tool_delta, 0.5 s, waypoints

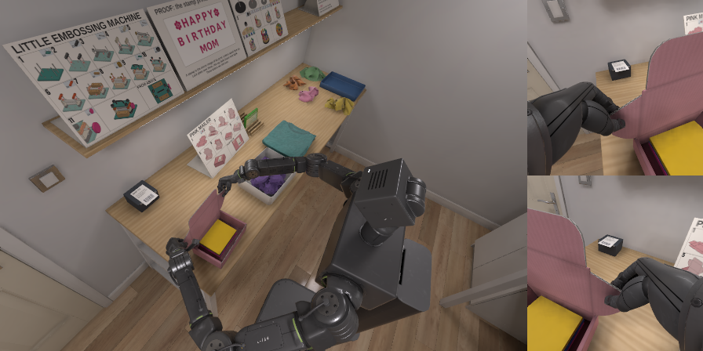R -86 993 681, -25 84 -49, -89 0 45, 2, tips 12 28 105, 18 43 106, 3 43 106, -11 42 103, -23 43 92. L -214 994 426, 24 84 49, 89 0 -45, 0, tips 13 -30 105, 18 -43 106, 3 -43 106, -11 -42 103, -23 -43 92. Base. Camera 1169, 9 77 63, 99 -12 0

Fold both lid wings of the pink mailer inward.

R500500500500500500498t502523491i499492495m501493496r501497498l500497500 L500500500500500500499t502479491i499512495m501506497r502506498l500502500 B500500500
